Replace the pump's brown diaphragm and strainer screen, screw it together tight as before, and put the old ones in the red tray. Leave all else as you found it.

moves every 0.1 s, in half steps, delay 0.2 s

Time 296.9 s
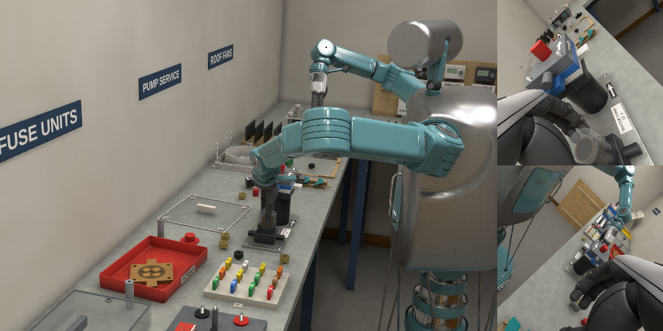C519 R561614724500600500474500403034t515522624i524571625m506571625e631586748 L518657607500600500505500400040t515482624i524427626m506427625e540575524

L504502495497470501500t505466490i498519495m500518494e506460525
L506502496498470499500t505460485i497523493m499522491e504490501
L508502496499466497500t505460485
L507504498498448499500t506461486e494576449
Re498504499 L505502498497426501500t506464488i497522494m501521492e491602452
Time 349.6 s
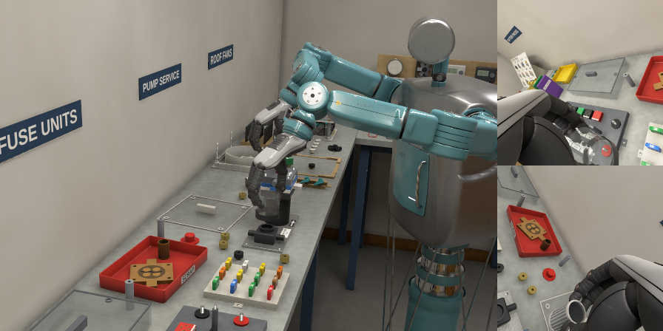C519 R517618623500600500403500478022t515528624i523566625m506564625e552567705 L513614531500600500574500567041t515481625i524426625m506425626e603577532

R499568453
R500560483
R499552497
R500550500e496520501
R499548502e496518499
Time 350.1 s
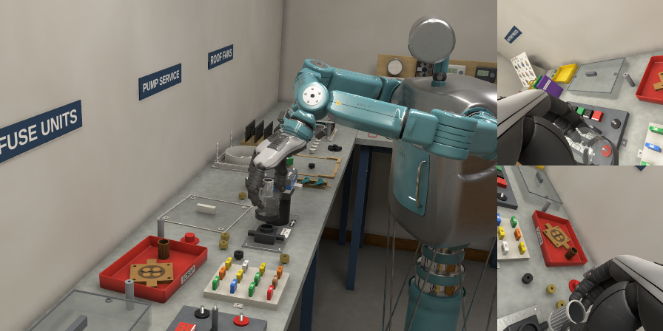C519 R518634608500600500404500471022t515528624i523566625m506564625e552577688 L513614531500600500574500567041t515481625i524426625m506425626e603576532

R499546502e496520499
R500546500e498520499
R500548500
R498542499
R499538502
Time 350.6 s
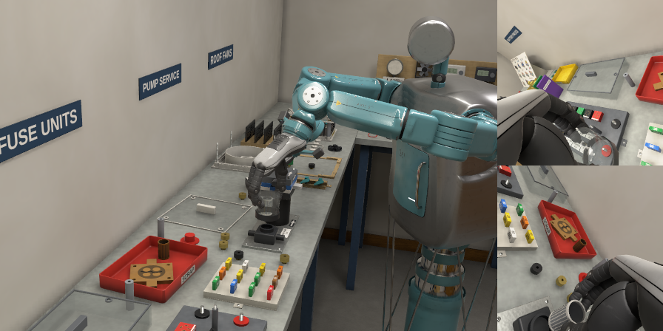C519 R518647608500600500404500471022t515528624i523566625m506564625e551583687 L513614531500600500574500567041t515481625i524426625m506425626e602577532

R499522502
R500508500
hold
hold
hold
hold
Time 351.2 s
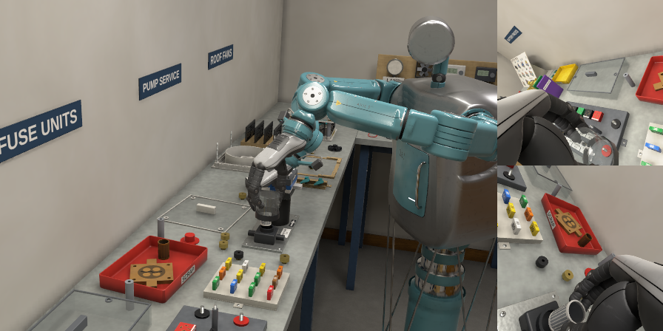C519 R517653608500600500404500471022t515528624i523566625m506564625e550587687 L513614531500600500574500567041t515481625i524426625m506425626e603577532

hold
hold
hold
R503498497502500501500
R504498493
R504498493502500501500
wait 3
R500502500
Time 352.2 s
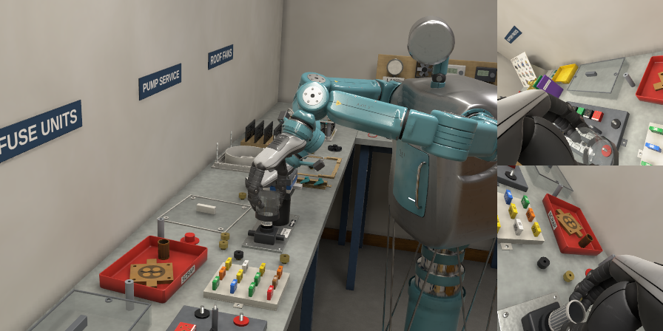C519 R518653607499600501404500471022t515528624i523566625m506564625e551587685 L513614531500600500574500567041t515481625i524426625m506425626e602577532

R500508500
R500512500
R500512500502500501500
R500512500
R500512500
R500512500
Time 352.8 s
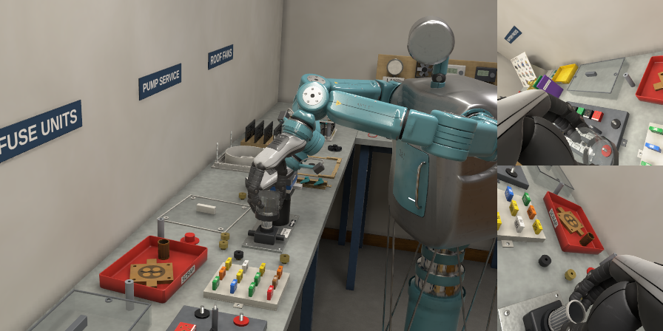C519 R518655607499600502404500471022t515528624i523566625m506564625e551588685 L513614531500600500574500567041t515481625i524426625m506425626e602577532

R500512500
R500508500
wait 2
Rt501505499i500497500m500498500
Rt500499500i500499500m500499500
R500500500i500501500m500501500
Rt500499500i500502500m500502500
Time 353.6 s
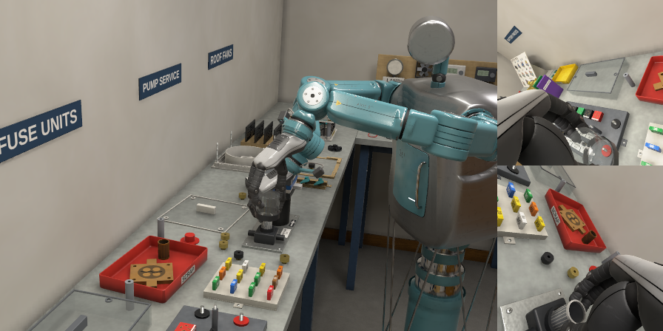C519 R518657607499600502404499471023t515528624i524567625m506565625e551590684 L513614531500600500574500567041t515481625i524426625m506425626e602577532

Rt500499500i500503500m500503500
Rt500497500i500503500m500503500
Rt500495500i500504500m500506500
hold
hold
R500482500
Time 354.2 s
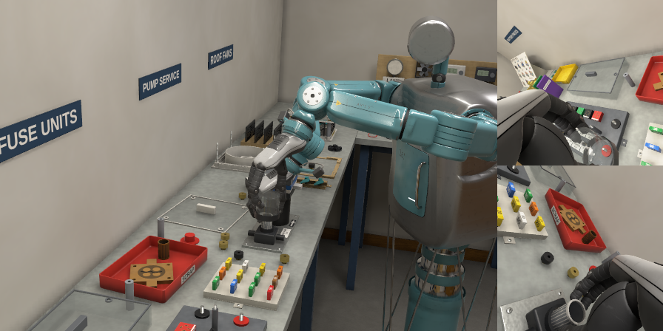C519 R518657607499600502404500471031t515524624i524571625m506569625e551590684 L513614531500600500574500567041t515481625i524426625m506425626e602577532

R499460502
R499438504e501462511
R499424508e502452513
R501402522500498500500e501442534
R505386542e500436555
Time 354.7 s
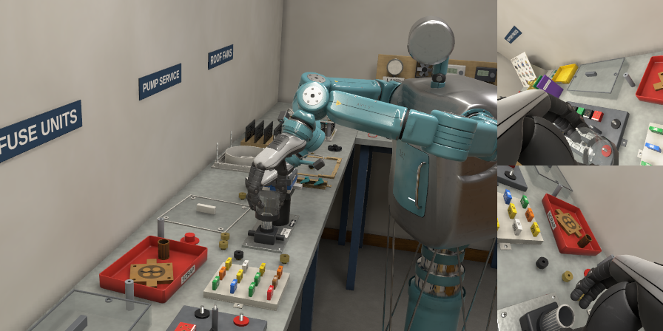C519 R518650607499600502404499471036t514522624i524572625m506573625e551585686 L513614531500600500574500567041t515481625i524426625m506425626e602577532

R506388570499496497500e500436580
R504402592499496497500e502444600
R506420612501494498500e509456617
R508438623501494498500e515470628
R508454632501494498500
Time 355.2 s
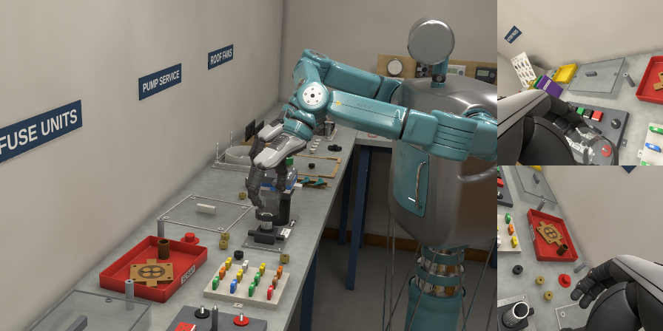C519 R519623621499600501405499469036t514521624i524572625m506573625e551570702 L513614531500600500574500567041t515481625i524426625m506425626e603577532

R508468636501494498500
R507480640501494498500
R507488640501494498500e553520628
R509494640501492498500e567524625
R509500640501492498500
